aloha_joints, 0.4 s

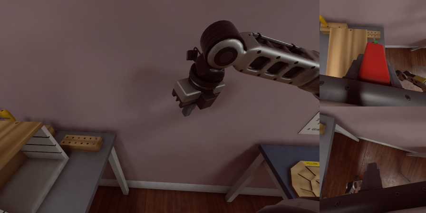R joints 82 67 -66 135 84 -98 -114, 363 -238 1091, 30 0 -95, 0 -100 0, 0. L joints 123 76 -96 108 -71 77 -5, 447 295 1212, 43 -37 -82, -65 -76 0, 42. Torso joints 471. Base. Head -25 39. Camera 118 -36 1355, 71 -33 -63, -42 -91 0
[2.146, 1.324, -1.679, 1.883, -1.232, 1.352, -0.092, 0.38, 1.440, 1.175, -1.143, 2.364, 1.470, -1.705, -1.992, 0.00, 0.471, 0.000, 0.000, 0.000, -0.436, 0.675]

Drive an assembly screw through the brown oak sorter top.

[2.132, 1.289, -1.684, 1.879, -1.253, 1.345, -0.124, 0.29, 1.439, 1.177, -1.144, 2.363, 1.470, -1.704, -1.993, 0.00, 0.471, 0.000, 0.000, 0.000, -0.438, 0.675]
